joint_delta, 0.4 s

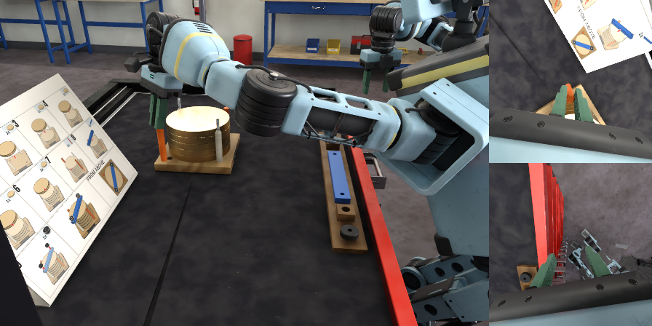R joints 130 35 -77 125 110 -101 -52, 360 -121 118, 0 -2 -100, -58 -82 1, 56. L joints 143 55 -100 63 83 -105 -92, 569 546 157, 3 24 -97, 99 -11 0, 15. Torso joints 390. Base. Camera -168 996 528, 61 -61 -50, -71 -70 -1

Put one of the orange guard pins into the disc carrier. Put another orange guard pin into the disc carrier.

R500501500500500500499500 L481463505467502509511485 B500500500
